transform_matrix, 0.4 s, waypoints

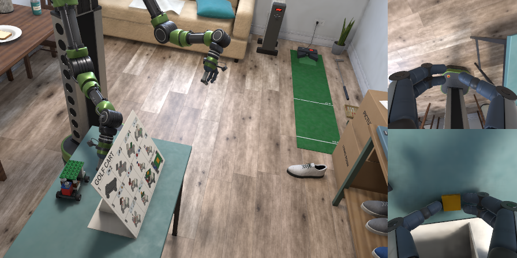R 543 -460 2, 0 0 -100, -33 94 0, 35, tips 0 -27 129, 12 25 130, -12 26 130. L 658 151 206, 0 0 -100, 5 -100 0, 20, tips 0 19 129, 12 -18 131, -12 -18 131. Base. Camera 1363 -1161 1142, -38 66 -64, 82 57 10
right matrix: -0.945 -0.328 0.002 0.543 -0.328 0.945 0.004 -0.460 -0.004 0.003 -1.000 0.002; gripper: 0.035; thumb: 0.000 -0.027 0.129; index: 0.012 0.025 0.130; middle: -0.012 0.026 0.130
left matrix: 0.999 0.053 0.001 0.658 0.053 -0.999 -0.001 0.151 0.001 0.001 -1.000 0.206; gripper: 0.020; thumb: 0.000 0.019 0.129; index: 0.012 -0.018 0.131; middle: -0.012 -0.018 0.131
base: 0.000 0.000 0.000

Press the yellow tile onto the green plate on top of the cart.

right matrix: -0.944 -0.329 0.002 0.543 -0.329 0.944 0.004 -0.460 -0.004 0.003 -1.000 0.002; gripper: 0.025; thumb: 0.000 -0.021 0.129; index: 0.012 0.019 0.130; middle: -0.012 0.019 0.130
left matrix: 0.999 0.053 0.000 0.658 0.053 -0.999 -0.001 0.151 0.000 0.001 -1.000 0.206; gripper: 0.021
